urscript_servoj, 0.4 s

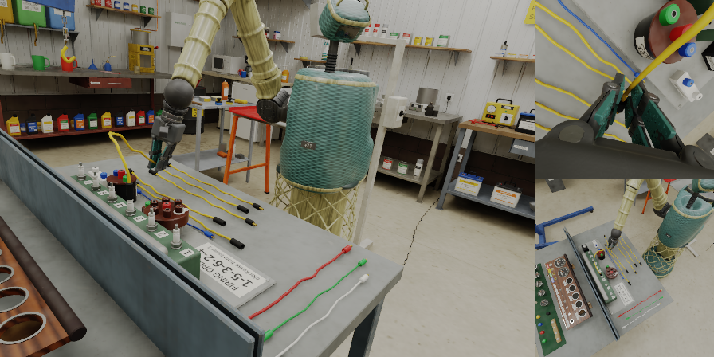R joints 152 10 -1 117 -41 -32 18, 680 -340 108, 13 -23 -96, 16 -95 25, 12. Torso joints 533. Base. Camera 1486 366 467, -87 -36 -34, -41 91 11
servoj([2.6601, 0.1659, -0.0179, 2.0380, -0.7137, -0.5662, 0.3134])
rq_move(227)
set_torso([0.533])
set_base([0.000, 0.000, 0.0000])

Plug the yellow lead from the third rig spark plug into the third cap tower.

servoj([2.6890, -0.1293, 0.0488, 2.0873, -0.9663, -0.5651, 0.8744])
rq_move(255)
set_base([0.000, 0.000, -0.0001])
